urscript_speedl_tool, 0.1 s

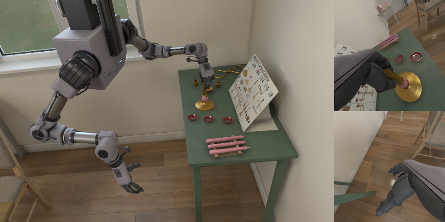R -226 963 737, 50 75 43, 2 49 -87, 96, tips 15 -12 123, 26 105 124, 5 106 125, -16 106 122, -40 102 103. L 143 883 1331, -1 100 1, -28 -1 96, 25, tips 16 -26 124, 22 -67 126, 5 -66 125, -12 -43 56, -28 -40 51. Base. Camera 1033, -6 62 78, 99 10 0

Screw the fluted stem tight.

speedl(in_tool([0.000, 0.000, 0.000, 0.00, 0.00, 0.00]), a=5) # right
rq_move(0) # right
set_thumb([0.000, 0.000, 0.000]) # right
set_index([0.000, 0.000, 0.000]) # right
set_middle([0.000, 0.000, 0.000]) # right
set_ring([0.000, 0.000, 0.000]) # right
set_little([0.000, 0.000, 0.000]) # right
speedl(in_tool([0.003, -0.008, -0.001, -0.01, 0.01, -1.94]), a=5) # left
rq_move(174) # left
set_thumb([0.000, 0.000, 0.000]) # left
set_index([0.000, 0.000, 0.000]) # left
set_middle([0.000, 0.000, 0.000]) # left
set_ring([0.000, 0.000, 0.000]) # left
set_little([0.000, 0.000, 0.000]) # left
set_base([0.000, 0.000, 0.00])
